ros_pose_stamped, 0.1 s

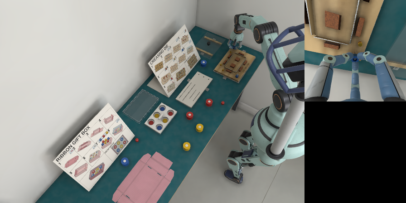R 453 -466 51, 0 -1 -100, 96 -28 0, 14, tips 0 -14 145, 12 7 145, -14 8 145. Base. Camera 52 911 1443, 38 -39 -84, -80 -59 -8
pose: {position: {x: 0.4527, y: -0.4660, z: 0.0511}, orientation: {x: 0.801, y: 0.598, z: -0.004, w: 0.002}}
gripper: {position: 0.0136}
thumb: {thumb_x: 0.0000, thumb_y: -0.0142, thumb_z: 0.1448}
index: {index_x: 0.0119, index_y: 0.0074, index_z: 0.1448}
middle: {middle_x: -0.0140, middle_y: 0.0082, middle_z: 0.1452}
base: {forward: 0.0000, left: 0.0000, turn_left: 0.000}

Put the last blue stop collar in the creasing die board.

pose: {position: {x: 0.4525, y: -0.4653, z: 0.0453}, orientation: {x: 0.801, y: 0.599, z: -0.004, w: 0.002}}
gripper: {position: 0.0000}
thumb: {thumb_x: -0.0010, thumb_y: -0.0052, thumb_z: 0.1398}
index: {index_x: 0.0033, index_y: 0.0024, index_z: 0.1408}
middle: {middle_x: -0.0011, middle_y: 0.0015, middle_z: 0.1383}
